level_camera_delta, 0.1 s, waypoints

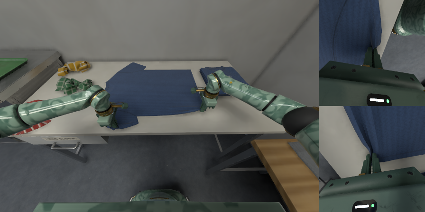R 257 502 395, -1 100 0, -1 0 100, 5. L -235 496 286, 1 100 0, 1 0 -100, 3. Base. Head 0 50. Camera 1318, 0 77 64, 100 0 0

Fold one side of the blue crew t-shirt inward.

R501491487500501500497 L500481486500499500497 B500500501 E499500
